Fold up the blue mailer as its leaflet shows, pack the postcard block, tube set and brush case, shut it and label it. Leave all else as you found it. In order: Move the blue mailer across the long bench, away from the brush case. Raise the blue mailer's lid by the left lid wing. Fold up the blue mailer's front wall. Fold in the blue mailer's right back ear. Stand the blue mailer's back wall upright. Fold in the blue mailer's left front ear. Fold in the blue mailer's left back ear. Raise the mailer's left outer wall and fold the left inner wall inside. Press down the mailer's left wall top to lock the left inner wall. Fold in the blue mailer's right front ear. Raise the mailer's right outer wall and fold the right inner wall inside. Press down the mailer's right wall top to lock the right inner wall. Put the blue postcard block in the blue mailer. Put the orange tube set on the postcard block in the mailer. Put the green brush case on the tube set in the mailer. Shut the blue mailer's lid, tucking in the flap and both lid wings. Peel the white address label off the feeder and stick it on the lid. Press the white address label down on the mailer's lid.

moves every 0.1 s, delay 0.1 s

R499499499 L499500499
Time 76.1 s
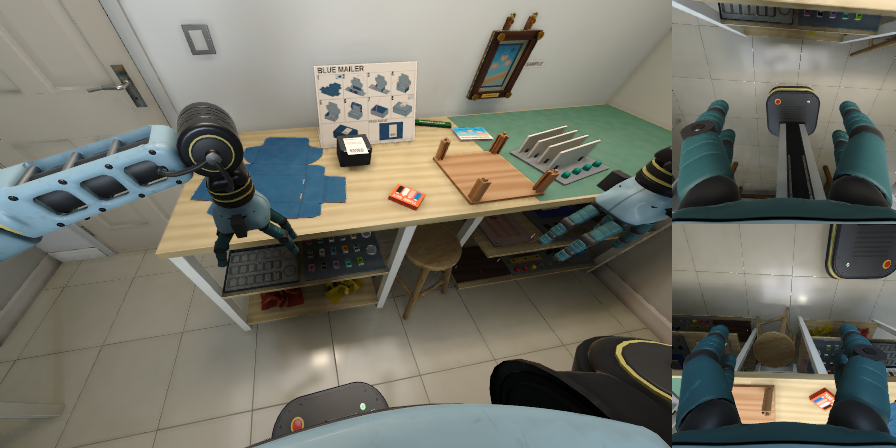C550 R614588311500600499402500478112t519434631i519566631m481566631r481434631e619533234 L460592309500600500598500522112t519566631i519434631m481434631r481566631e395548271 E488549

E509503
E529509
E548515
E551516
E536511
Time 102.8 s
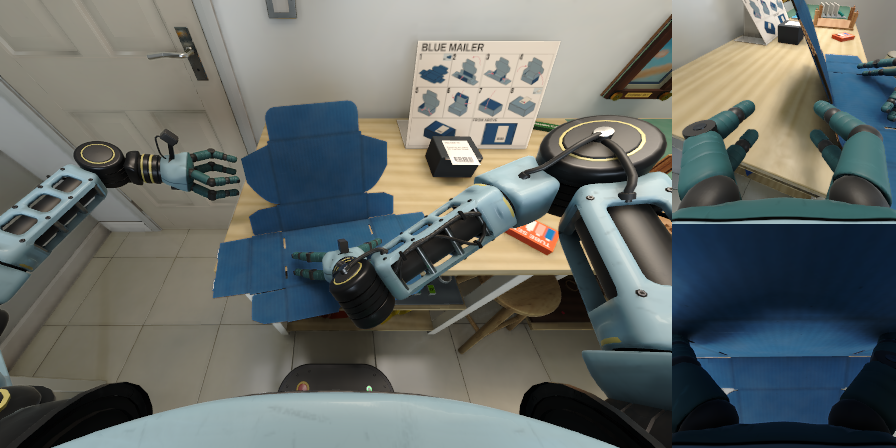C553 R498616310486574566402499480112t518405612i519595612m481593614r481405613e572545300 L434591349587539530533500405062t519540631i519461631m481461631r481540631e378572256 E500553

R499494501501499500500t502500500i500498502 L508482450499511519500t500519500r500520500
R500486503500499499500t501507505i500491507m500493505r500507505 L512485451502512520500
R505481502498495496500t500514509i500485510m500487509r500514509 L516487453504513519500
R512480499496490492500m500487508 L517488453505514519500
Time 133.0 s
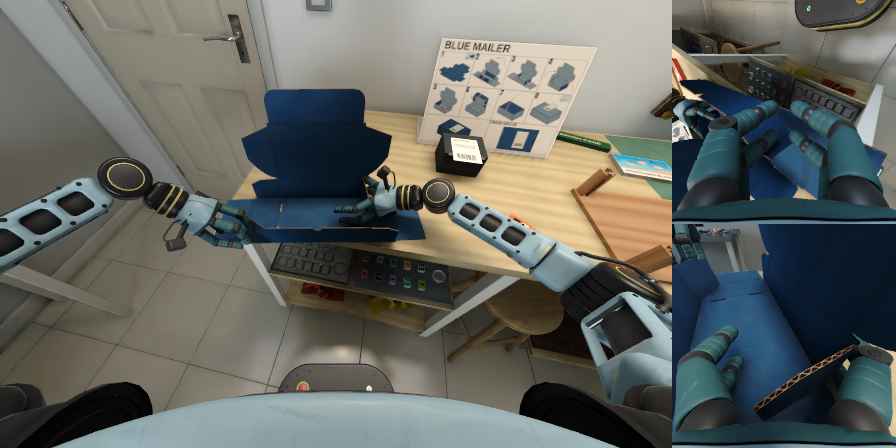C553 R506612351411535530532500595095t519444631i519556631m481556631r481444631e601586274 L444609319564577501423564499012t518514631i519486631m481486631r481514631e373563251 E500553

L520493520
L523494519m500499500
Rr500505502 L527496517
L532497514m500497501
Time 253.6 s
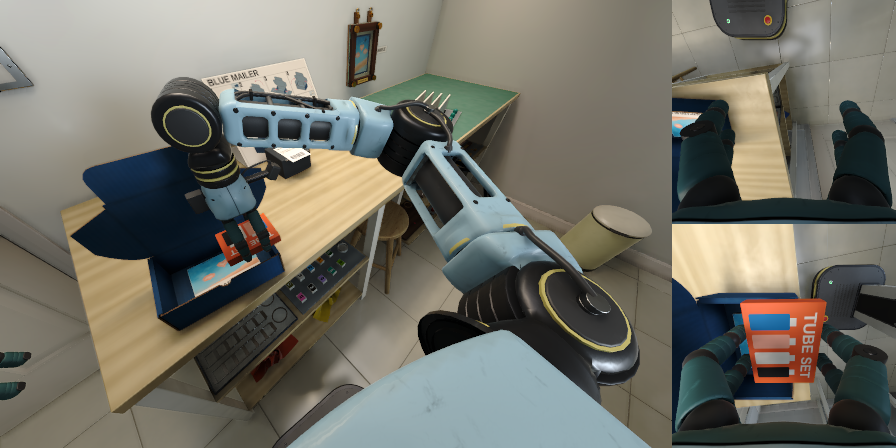C547 R453584315501600500559499419070t519457631i519543631m481543631r481457631e526545331 L391580249508599506420510441112t519566631i519434631m481434631r481566631e383553175 E464547

R452511504
R461521504
R475535503e479511491
R487546502
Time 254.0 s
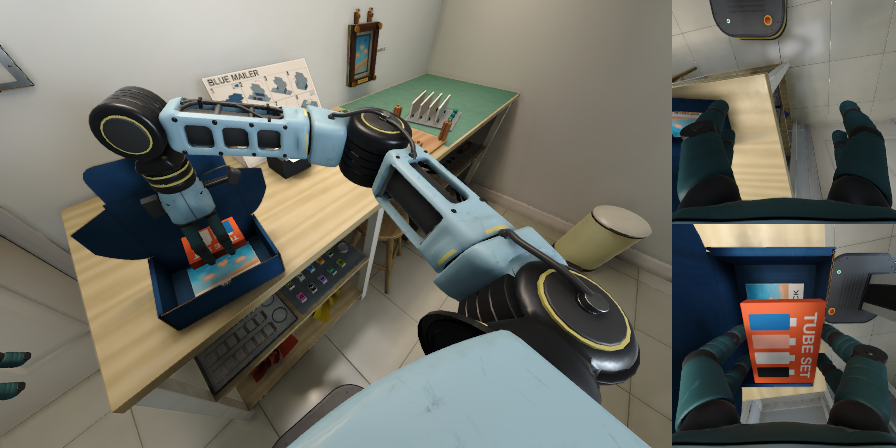C547 R437588316501600499559499419070t519457631i519543631m481543631r481457631e511546326 L391580249508599506420510441112t519566631i519434631m481434631r481566631e383553175 E464547

R496553502
R500553501
R501541501
R502527500
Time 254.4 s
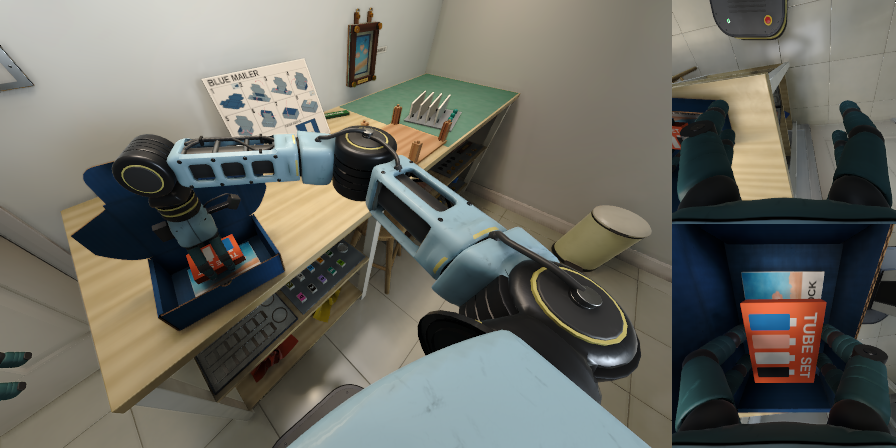C547 R433604316500600500559500419070t519457631i519543631m481543631r481457631e509552325 L392580249508599506420510441112t519566631i519434631m481434631r481566631e383553175 E464547

R502515500
R502510499
hold
hold
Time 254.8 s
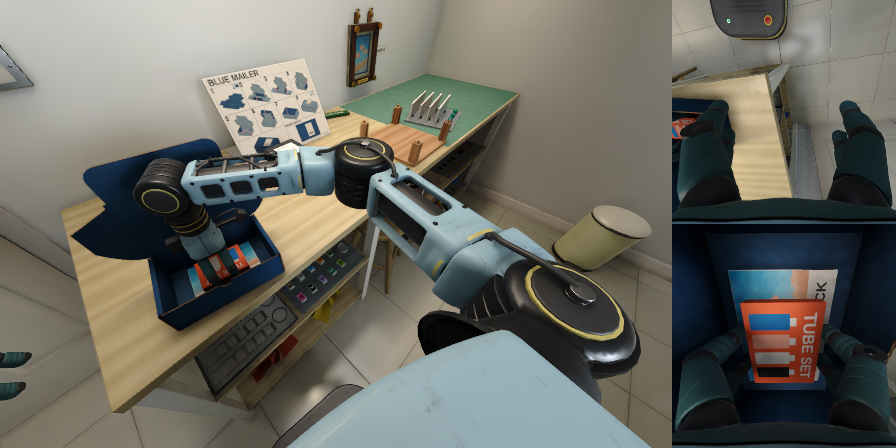C547 R433612316500600500559500419070t519457631i519543631m481543631r481457631e509556325 L391580249508599506420511441112t519566631i519434631m481434631r481566631e383553175 E464547

R501500500
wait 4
R502499500
hold
hold
hold
Rt500506500i500490500m500492500r500510500
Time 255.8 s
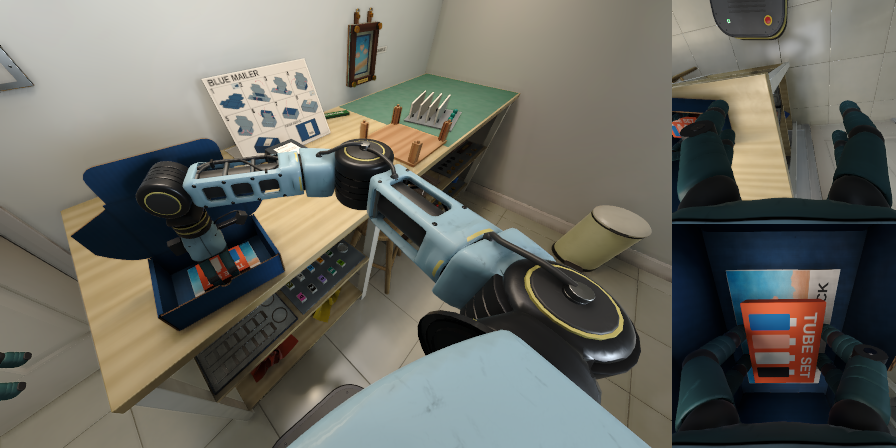C547 R433613316500600500559500419071t519456631i519544631m481544631r481457631e509556325 L391580249508599506420511441112t519566631i519434631m481434631r481566631e383553175 E464547

Rt500502500i500497500m500497500r500503500
Rt500499500i500501500m500501500r500499500
Rt500497500i500503500m500503500r500497500
Rt500495500i500505500m500505500r500495500
Rt500494500i500506500m500506500r500494500
Rt500496500i500504500m500504500
hold
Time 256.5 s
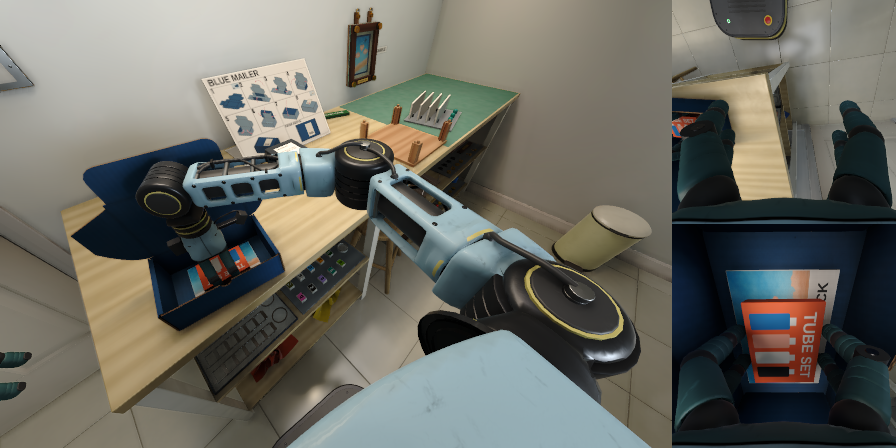C547 R433613316500600500559500419080t519451631i519548632m481548631r481452631e509556325 L391580249508599506420511441112t519566631i519434631m481434631r481566631e383553175 E464547

Rr500499500
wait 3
R501498500
R501491500
R501480500
R502463500
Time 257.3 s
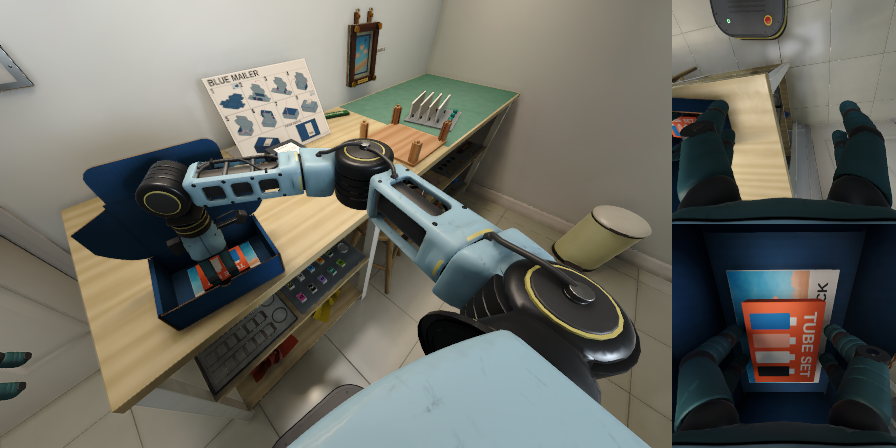C547 R433612316500600500559500419084t519450631i519550632m481550632r481450631e509556325 L391580249508599506420511441112t519566631i519434631m481434631r481566631e383553175 E464547

R504449499e501475499
R511443497
R521446494
R535454492
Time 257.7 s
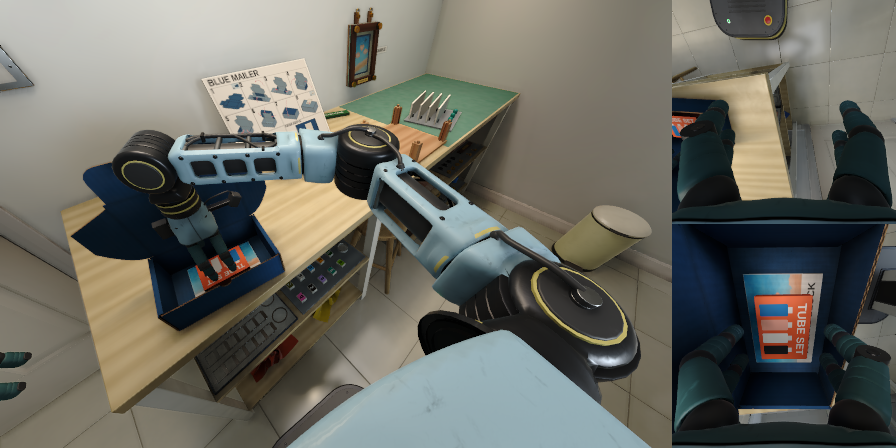C547 R434598316500600500559500419084t519450631i519550632m481550632r481450631e510549325 L392580249509599506420511441112t519566631i519434631m481434631r481566631e383553175 E464547

R547463492500501500500
R556473498500503499500
R560482507500505499500
R562489516499507499500e556499513
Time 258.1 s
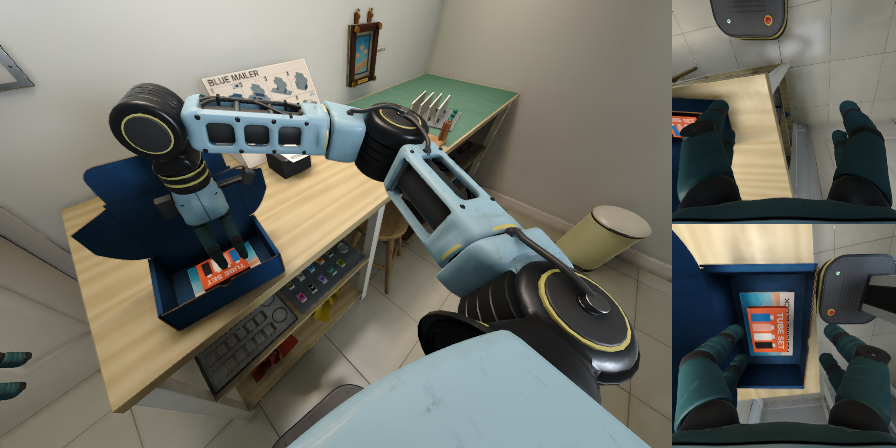C547 R446584314499600501558501419084t519450631i519550632m481550632r481450631e521544330 L391580249509599506420511441112t519566631i519434631m481434631r481566631e383553175 E464547

R563494522499508499500e560502510
R564496525499509499500e563504506
R564497527499510499500e562505501
R564498527499510499500
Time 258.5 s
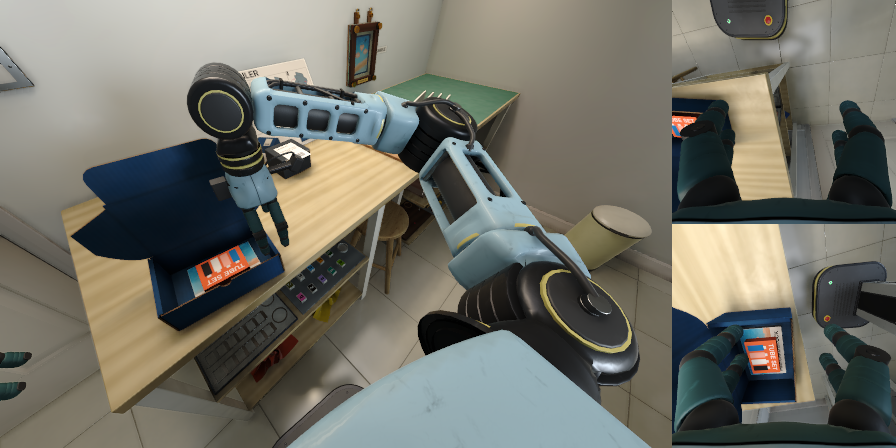C547 R466581320499600500551501414084t519450631i519550632m481550632r481450631e540544333 L391580249509599506420511441112t519566631i519434631m481434631r481566631e383553174 E464547

R563498528500510499500
R563498527500509499500
R560498526500509499500
R544499518
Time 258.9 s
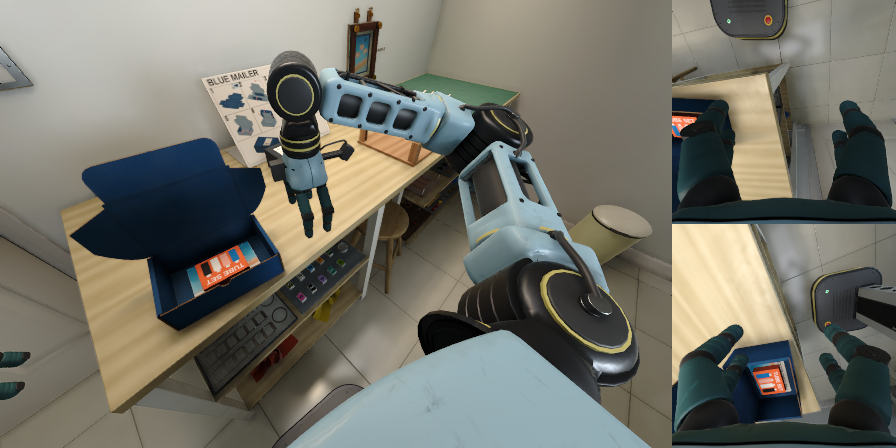C547 R484580328499600500543501410084t519450631i519550632m481550632r481450631e560546332 L391580249509599506420511441112t519566631i519434631m481434631r481566631e383553175 E464547

hold
R510500503
R503500501500501499500
R501500500
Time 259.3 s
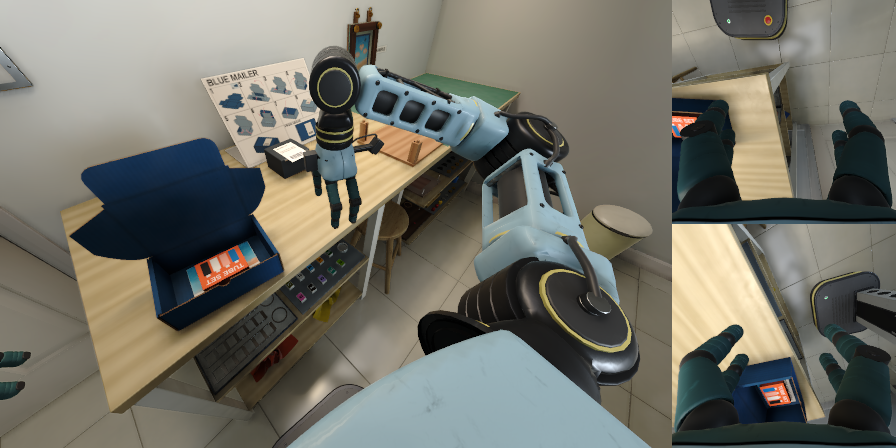C547 R496580334499600500537500407084t519450631i519550632m481550632r481450631e569548329 L391580249508599506420510441112t519566631i519434631m481434631r481566631e382553175 E464547

hold
B500498501
B499493505
B497485510
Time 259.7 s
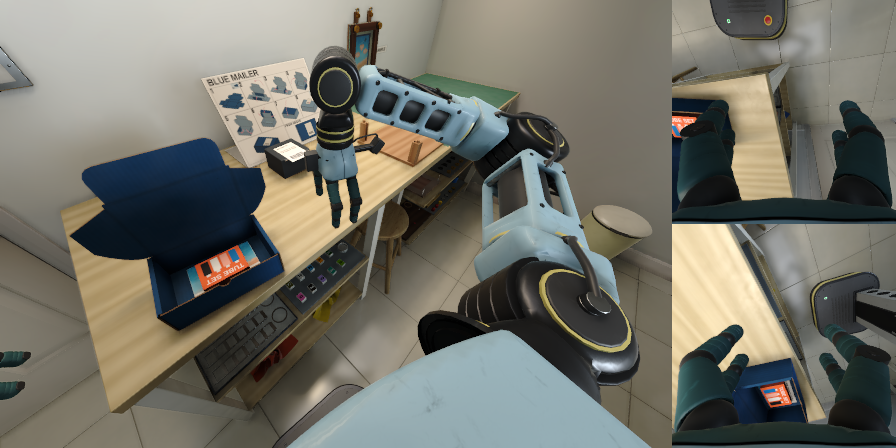C547 R497580335500600500536500407084t519450631i519550632m481550632r481450631e570548329 L391580249508599506420510441112t519566631i519434631m481434631r481566631e383553175 E464547

B495477515
B493469520
B492462525
B491455530
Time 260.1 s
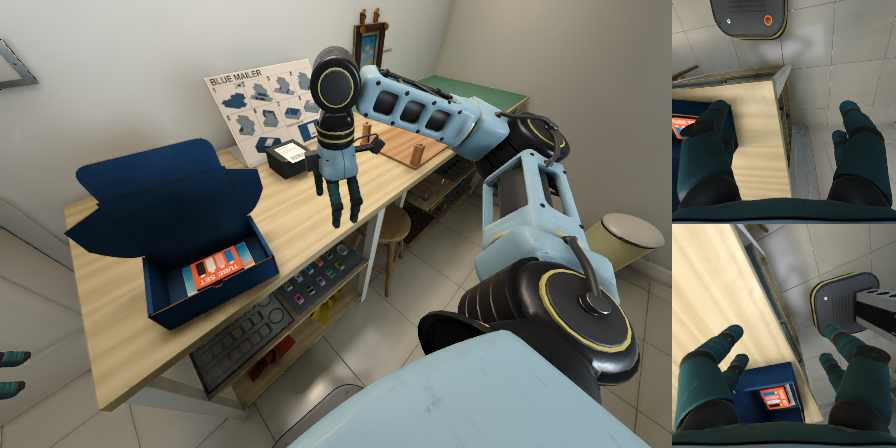C547 R497580335500600500536500407084t519450631i519550632m481550632r481450631e571548329 L392580249509599506420511441112t519566631i519434631m481434631r481566631e383553175 E464547

B491449534
B490443538
B489439541
B488435543
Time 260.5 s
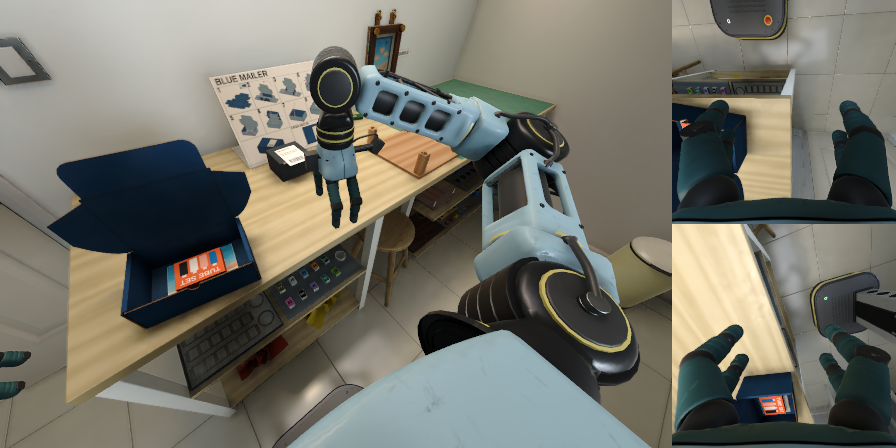C547 R497580335500600500536500407084t519450631i519550632m481550632r481450631e570548329 L391580249509599506420511441112t519566631i519434631m481434631r481566631e383553175 E464547

B488432545
B488430546
B488429547
B488428547
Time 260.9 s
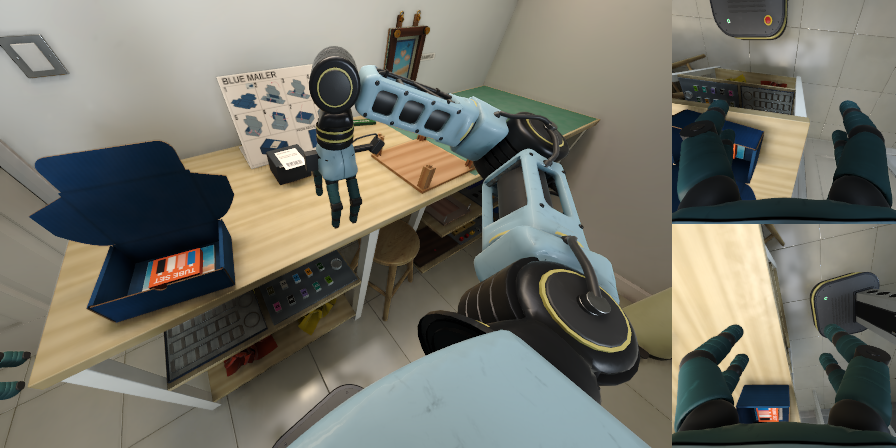C547 R497580335500600500536500407084t519450631i519550632m481550632r481450631e570548329 L391580249508599506420511441112t519566631i519434631m481434631r481566631e382553175 E464547

B488429547
B488431546
B488433545
B488436542
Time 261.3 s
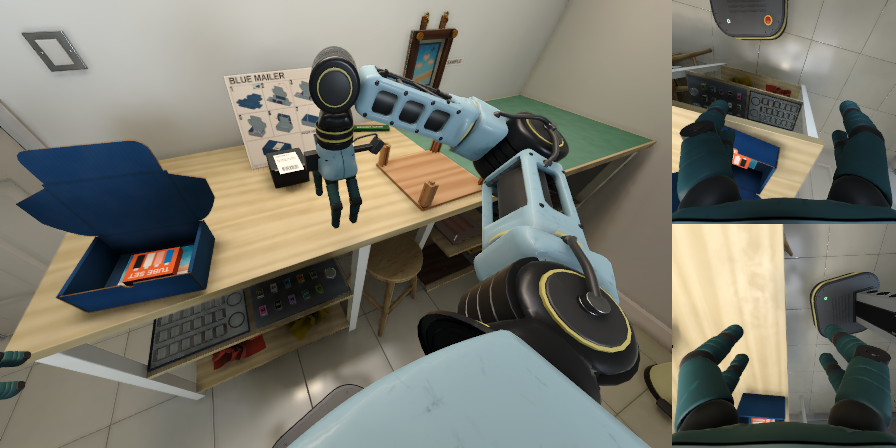C547 R497580335500600500536500407084t519450631i519550632m481550632r481450631e569548329 L391580249508599506420510441112t519566631i519434631m481434631r481566631e382553175 E464547

B489441539
B490446536
B491452532
B492459528
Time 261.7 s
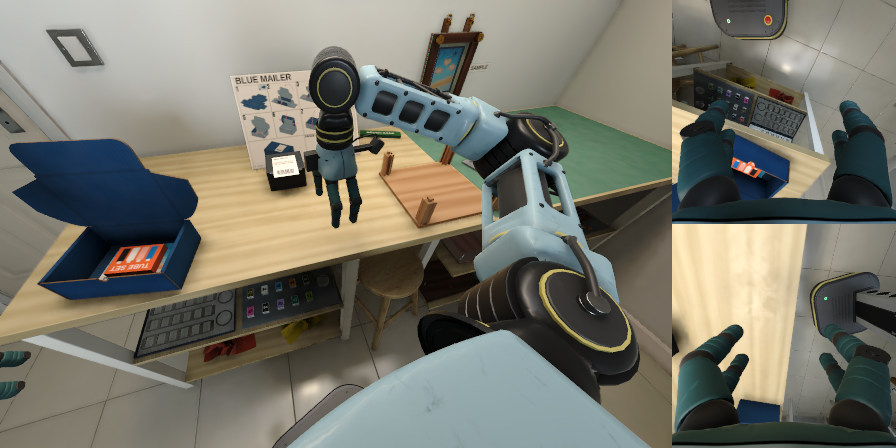C547 R497580335500600500536500407084t519450631i519550632m481550632r481450631e569548329 L391580249508599506420510441112t519566631i519434631m481434631r481566631e382553175 E464547

B493466523
B495472518
B496480513
B498488508
